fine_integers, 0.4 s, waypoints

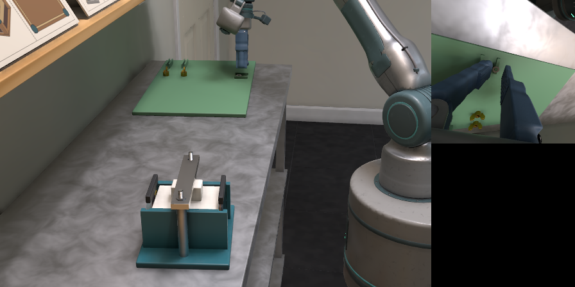R 587 -276 58, -9 23 -97, -32 91 25, 22. Base. Camera -118 1296 574, 41 -81 -41, -90 -44 -2
58688,-27599,5764,5172,-30247,-3822,2231,0,0,0

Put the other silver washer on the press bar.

59394,-27193,3711,5328,-30285,-3914,1821,0,5,0
